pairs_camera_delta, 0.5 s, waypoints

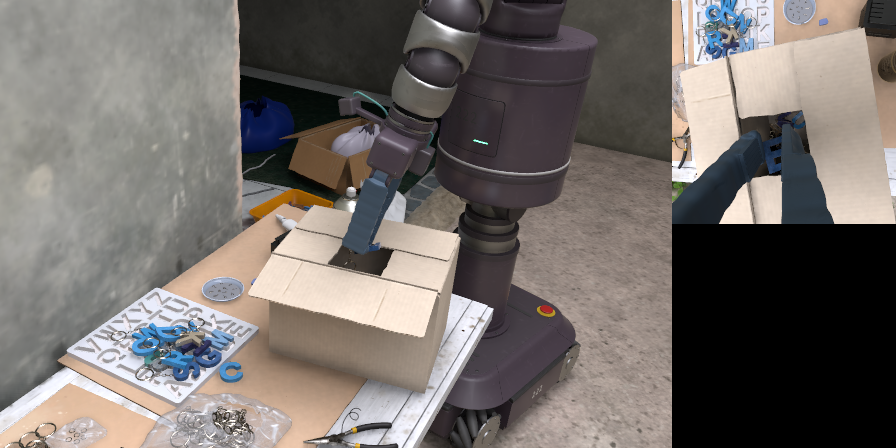R 38 20 965, -32 82 47, 32 -37 87, 24. Camera 689, 5 -88 -48

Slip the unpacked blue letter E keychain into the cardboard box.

position x=-5 y=+43 z=+24 rotation rx=-0.3 ry=-0.1 rz=+0.1 grip=-8
